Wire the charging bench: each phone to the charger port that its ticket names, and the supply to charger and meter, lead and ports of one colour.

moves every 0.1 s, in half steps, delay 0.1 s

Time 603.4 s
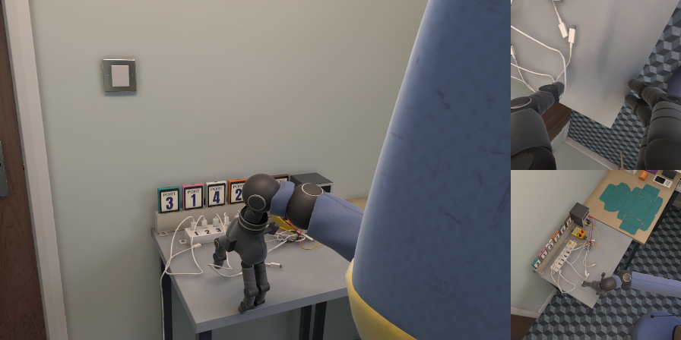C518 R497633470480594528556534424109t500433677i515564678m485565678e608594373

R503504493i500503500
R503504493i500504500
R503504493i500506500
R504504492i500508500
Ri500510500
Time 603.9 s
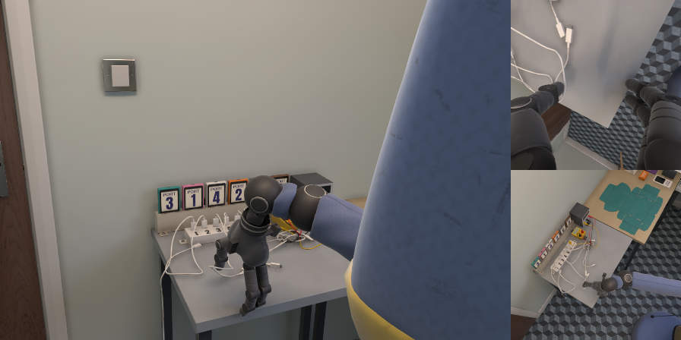C518 R498634469480594527556534425106t500433677i515559678m485565678e609594372

R498500501i500512500
R490494510i500514500
R486482518i500514500
R482468520500500500500i500511499
R484454516493500493500i500501499
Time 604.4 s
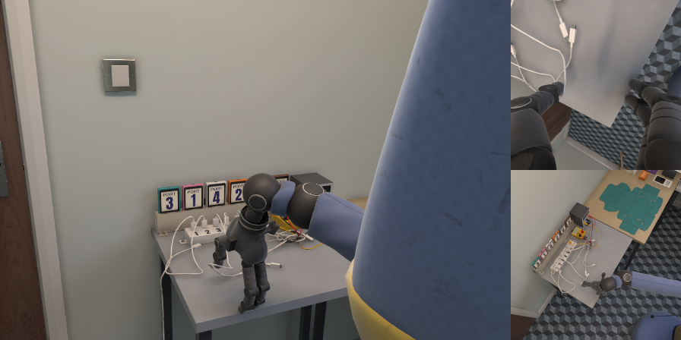C518 R496632471480594527556534425113t500433677i515571678m485565678e603594372

R490448510484500487500i500495500e368494466
R493446500478500483500i500493500e355486473
R498448494475500479500e368480494
R503460493480500482500e407482510
R502478496
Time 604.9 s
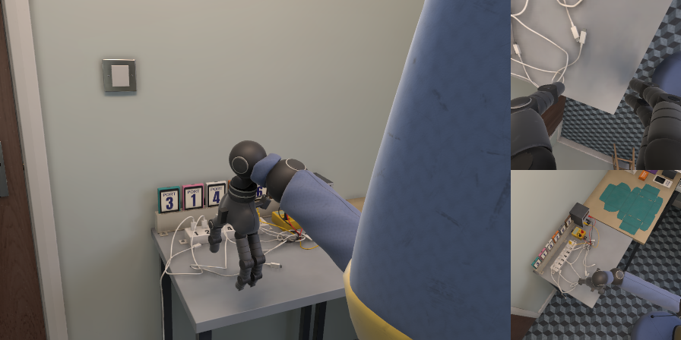C518 R494620473491599511559514421110t500433677i515567678m485565678e571591366

hold
hold
R500496497499500498500
hold
hold
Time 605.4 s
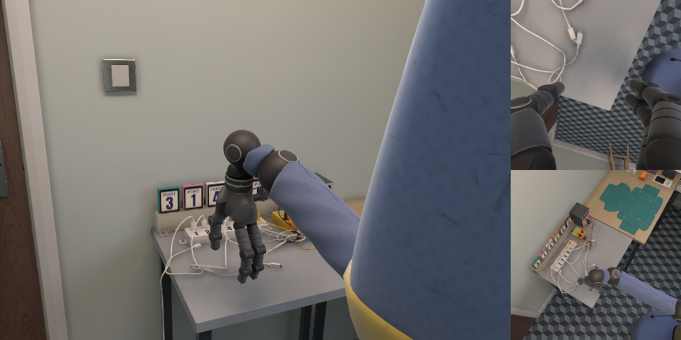C518 R495618472494599508560510420110t500433677i515566678m485565678e569591367

hold
R502496499500502500500t500499500i500499500m500499500
R508496504500510500500t500507500i500490500m500491500
R515498514498520501500t500510500i500487500m500488500
R525498529497538502500t500511500i500487500m500488500
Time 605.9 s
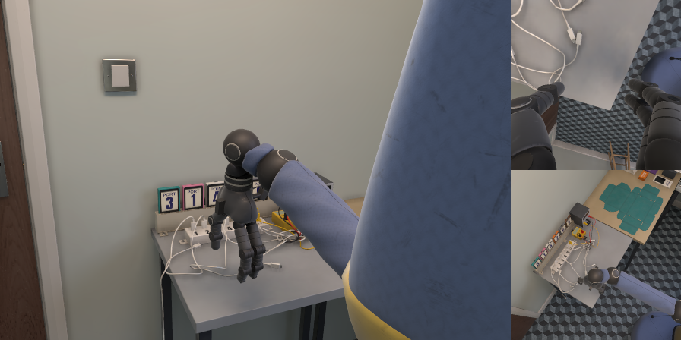C518 R496618473494600508556510417103t500436677i515562678m485561678e570591368

R535498542497556502500t500507500i500488500m500488500
R543498550498572501500t500505500i500488494m500488495
R548498554500584497500t500504500i500488491m500488491
R547498552504590495500t500506500i500487484m500487484
R543498550505592494500t500511492i500488487m500488486
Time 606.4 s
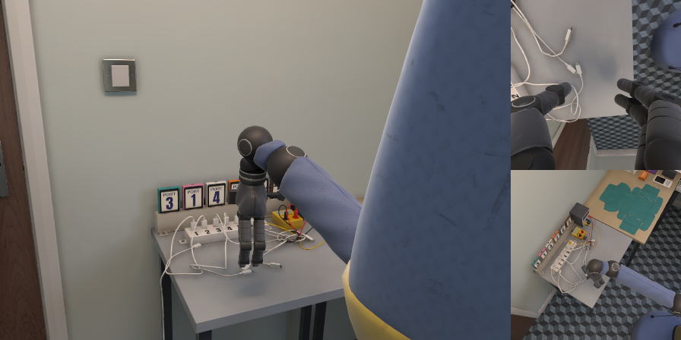C518 R506619486499600509499509400072t500447677i515541671m485541672e580591381

R542500549507596495500t500512489i500489491m500489491
R539498548509600499500t500512486i500490497m500490497
R541498547508602501500t500512487i500488499m500489499e552486569
R541498547507604507500t500509492i500495500m500495500e540486560
R542498549509604509500t500507496i500495500m500495500e530486550
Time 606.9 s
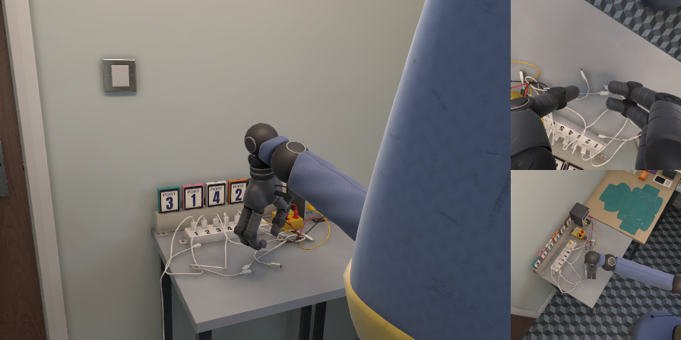C518 R518619501509599511416514447034t500467659i515523660m485524660e595589399

R542498549507604510500t500505499i500497500m500496500e523486543
R541498547507600510500t500505500
R541498547507596507500t500504500i500498500
R542498549508590504500t500506500
R542498549510586503500t500505500
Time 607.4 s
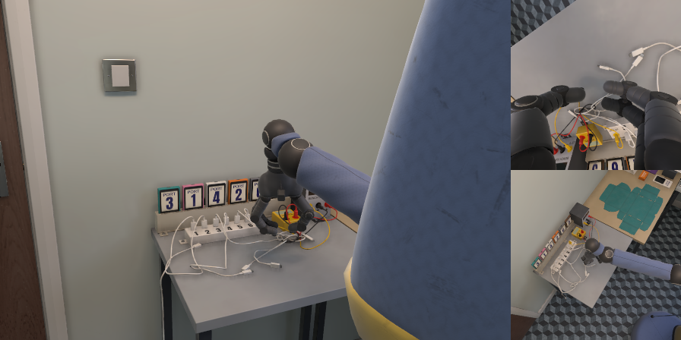C518 R528619512510599508404507526024t500473658i515520660m485520660e601585410

R542498546511582502500t500505500
R542498546511578502500t500501499i500498499m500498499
R541498547511576502500t500502500i500499500m500499500
R542498549510578503500t500501499i500498499m500498499
R542496549509580506500t500501501i500501501m500501501
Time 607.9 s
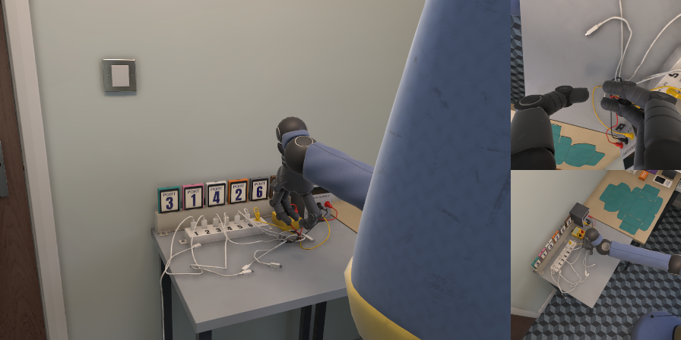C518 R541620527514599508452499588018t500479658i515519660m485519660e607580421

R541498547510584510500m500501500
R541498547506590513500e484482533
R542500546502592516500e476482535
R536510541499588516500
R528522529496578515500
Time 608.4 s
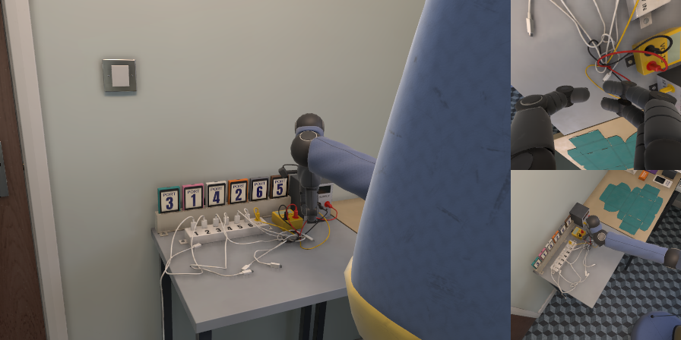C518 R551621540505600503531496595018t500479659i515520660m485519660e603575429

R517530517498560511500
R509534506499540506500
R503530500500524500500
R502518499502512499500
R500508497
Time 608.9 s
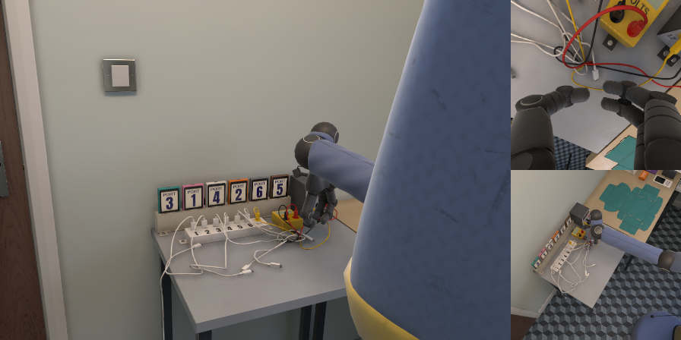C518 R554629543500600500562500579018t500479659i515520660m485519660e596575429

hold
hold
R499496498500500500500
R499496498
hold
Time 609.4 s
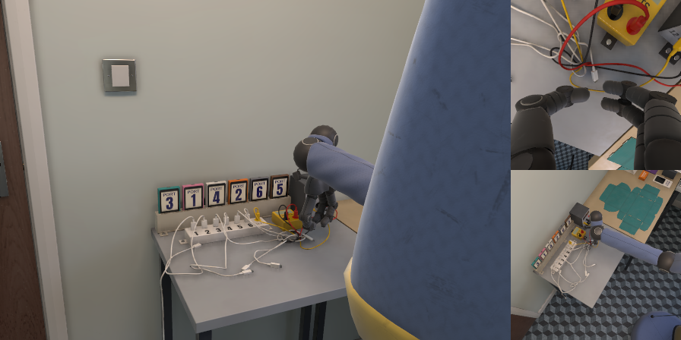C518 R554630542500600500562500578018t500479659i515520660m485519660e595576428

hold
R501518494500502500500t500499500i500501500m500502501
R501540492
R499546491m500501500
R495534493t500499500
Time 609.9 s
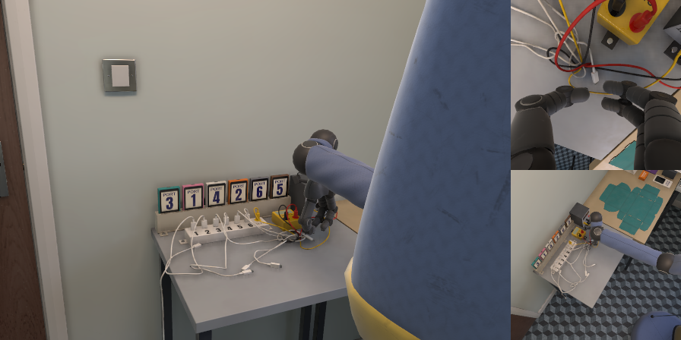C518 R554636542500600500563500578020t500478659i515520661m485521660e590577425

R498526497
R498520497
R494510502
R491502504
R491496504
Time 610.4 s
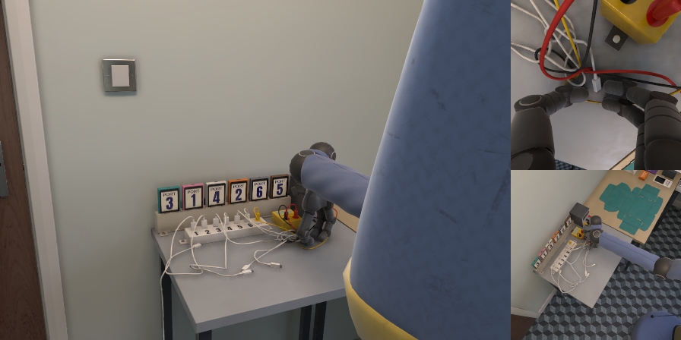C518 R552643542500600500563500578020t500478659i515521661m485521660e585577424

hold
hold
hold
R500496497
hold
hold
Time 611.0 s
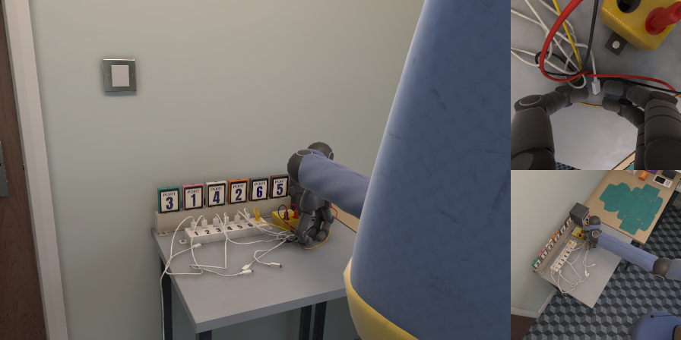C518 R552643543500600500563500578020t500478659i515521661m485521660e584577425

R497496500500502500500
R494498502t500505500i500495500m500496500
R494498502m500495500
R497496500t500505500i500494500
Rt500504500i500494499m500495500
Rt500503500i500494499m500495500
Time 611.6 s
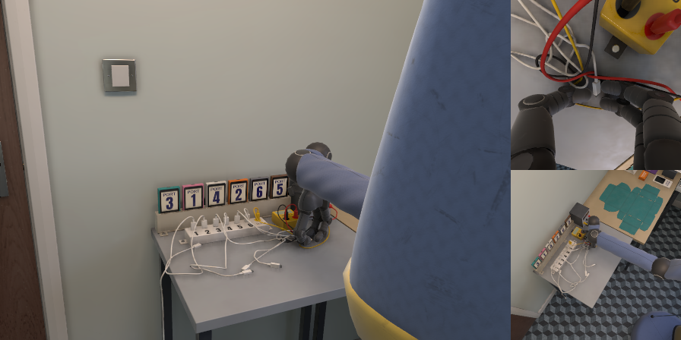C518 R551643544500600500564500577011t500483659i515515661m485516660e583576425

Rt500503500i500494500m500495500
Rt500498500i500501500m500495500
Ri500501500m500495500
R500498497m500495500
Rm500495500
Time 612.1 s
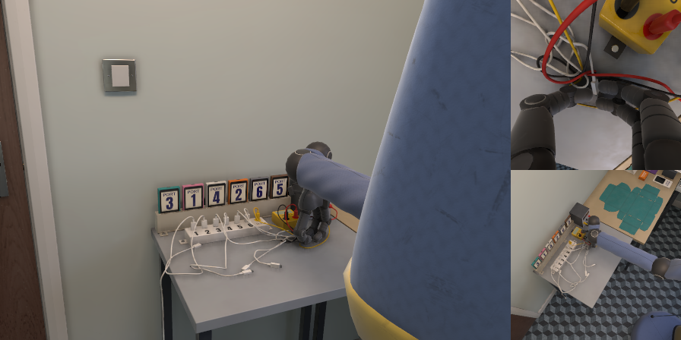C518 R551643544500600500564500577006t500483659i515513660m485509660e583576425

Rm500495500
Rt500502499i500499499m500500499
Rt500505499i500497499m500499499
Rt500506500i500495500m500498500
Rt500505500
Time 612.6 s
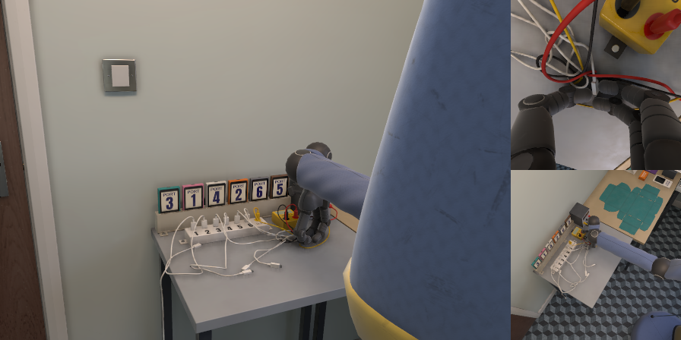C518 R551643544500600500564500577001t500485658i515512660m485505659e583576425

Rt500501500i500499500m500500501
Rt500503499i500497498m500498499
Rt500505498i500495497m500497498
Rt500505497m500496498
hold
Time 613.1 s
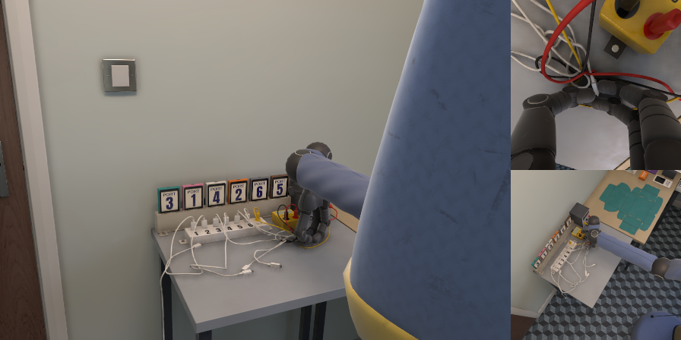C518 R551643544500600500564500577000t500489658i515510661m485502659e583576425

Rt500504498
hold
hold
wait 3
R502492496t500506497i500493497m500496498
R507490493
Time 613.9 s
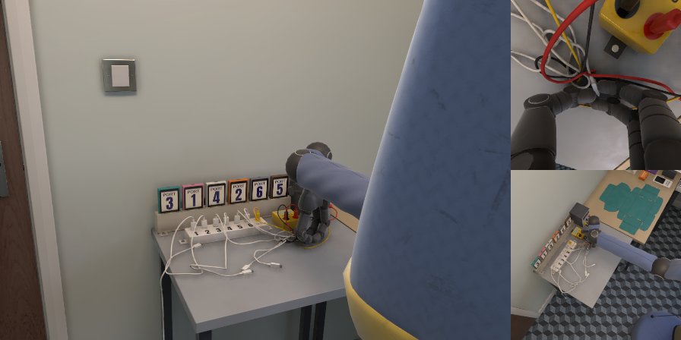C518 R551643543500600500564500577000t500489658i515510660m485502659e583576425

R512488489
R518488484500502500500m500496498
R524486483
R529488479500504500500
R531490478500504500500
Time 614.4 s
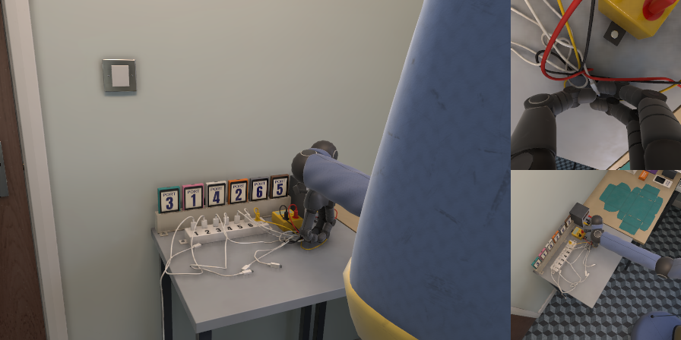C518 R556640540500600500565500576000t500489658i515510660m485501659e591578423

R531492478500506500500
R530496476500506500500
R530496476500506500500
R530498476499508498500
R530498476499508498500
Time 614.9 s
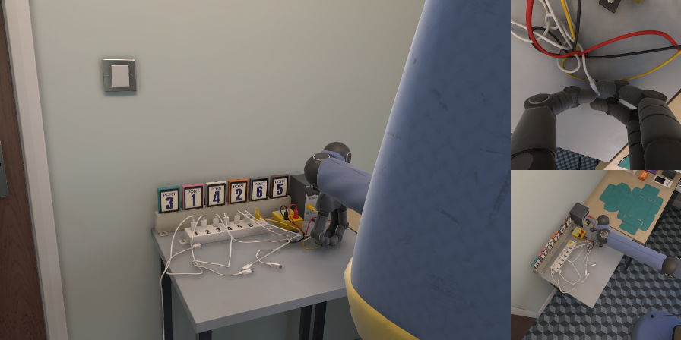C518 R564640534500600500569499572000t500489658i515510660m485501659e599581418

R528498477498506501500
R523498481498506501500
R515496487
R510498490
R505498494
